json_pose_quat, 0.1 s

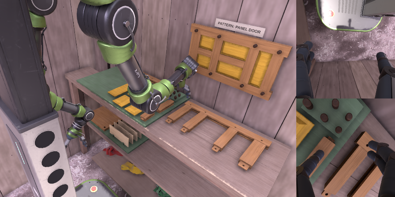R 629 -125 930, 35 3 -94, 68 -70 23, 91, tips 0 -55 145, 12 54 146, -12 54 146. L 110 221 619, -17 0 -98, -98 0 17, 126, tips 0 75 145, 12 -74 147, -12 -74 147. Base. Camera -263 -681 1574, 63 56 -54, 69 -73 5
{"right": {"position": [0.629, -0.125, 0.930], "rotation": [0.055, 0.906, 0.384, 0.167], "gripper": 0.091, "thumb": [0.000, -0.055, 0.145], "index": [0.012, 0.054, 0.146], "middle": [-0.012, 0.054, 0.146]}, "left": {"position": [0.110, 0.221, 0.619], "rotation": [0.061, 0.704, -0.705, -0.063], "gripper": 0.126, "thumb": [0.000, 0.075, 0.145], "index": [0.012, -0.074, 0.147], "middle": [-0.012, -0.074, 0.147]}, "base": [0.000, 0.000, 0.000]}

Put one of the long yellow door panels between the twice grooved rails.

{"right": {"position": [0.602, -0.070, 0.931], "rotation": [0.012, 0.971, 0.227, 0.075], "gripper": 0.092}}
